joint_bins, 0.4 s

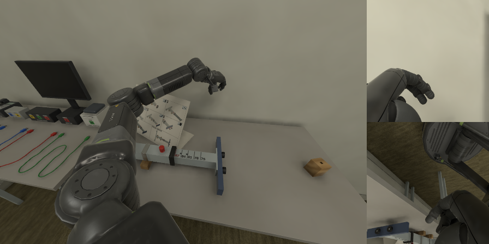R joints -18 67 17 119 122 -75 136, 323 -243 168, 32 95 1, -38 14 -92, 27, tips 15 18 124, 15 76 125, 7 44 74, -10 40 66, -21 39 59. L joints 85 68 -69 85 61 -50 2, 619 474 277, 37 31 -88, -92 26 -29, 41, tips 15 -19 125, 24 -75 125, 6 -75 125, -10 -40 66, -21 -39 60. Torso joints 285. Base. Head 50 37. Camera 69 67 588, 48 62 -62, 77 -64 -4

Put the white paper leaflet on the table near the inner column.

128 128 128 128 128 128 128 73 128 128 128 128 128 128 128 128 128 128 128 128 128 128 128 144 124 132 88 143 75 112 109 128 128 128 128 128 128 128 128 128 128 128 128 128 128 128 128 128 128 128 128 128
